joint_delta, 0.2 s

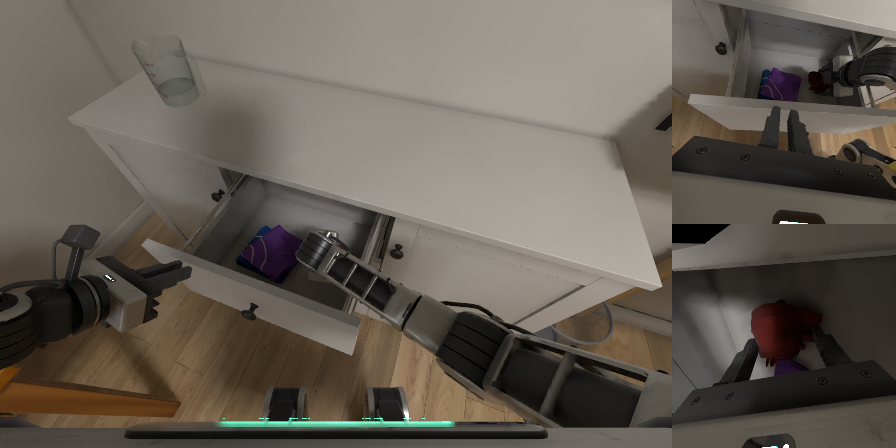R joints 24 -5 -55 62 -7 -69 157, 454 19 625, 43 -8 -90, -89 15 -44, 75. L joints 20 95 -73 137 -18 -22 85, 320 265 827, 65 -36 -67, -49 -87 0, 12. Torso joints 388. Base. Head 0 54. Camera 113 0 1251, 58 0 -81, 0 -100 0

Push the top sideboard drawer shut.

R494506501528499481496503 B500500500
